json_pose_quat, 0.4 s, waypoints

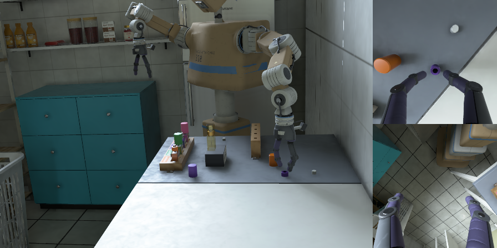R 308 -268 271, 0 0 -100, 0 100 0, 126, tips 0 -74 146, 0 74 147. L 310 671 39, 0 0 -100, 18 98 0, 34, tips 0 25 146, 0 -25 147. Base. Camera 1321 1584 581, -54 -80 -27, -81 58 -7
{"right": {"position": [0.308, -0.268, 0.271], "rotation": [0.001, -0.001, -1.000, -0.001], "gripper": 0.126, "thumb": [0.000, -0.074, 0.146], "index": [0.000, 0.074, 0.147]}, "left": {"position": [0.310, 0.671, 0.039], "rotation": [0.000, -0.089, -0.996, 0.001], "gripper": 0.034, "thumb": [0.000, 0.025, 0.146], "index": [0.000, -0.025, 0.147]}, "base": [0.000, 0.000, 0.000]}

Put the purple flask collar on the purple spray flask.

{"left": {"position": [0.311, 0.671, 0.023], "gripper": 0.032, "thumb": [0.000, 0.022, 0.146], "index": [0.000, -0.022, 0.147]}}
